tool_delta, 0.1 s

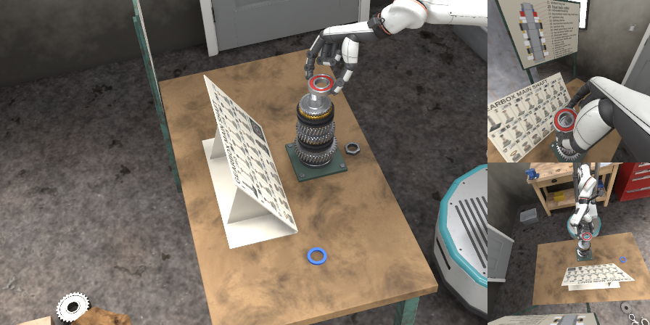R 105 1183 1308, -41 82 -39, -69 0 72, 42, tips 21 23 177, 21 110 178, 9 63 89, -14 60 80, -31 59 72. Camera 1510, -7 75 66, 100 9 0

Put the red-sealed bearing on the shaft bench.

R493455518500500500485t502532494i503469494m500501500r500500500l501499500
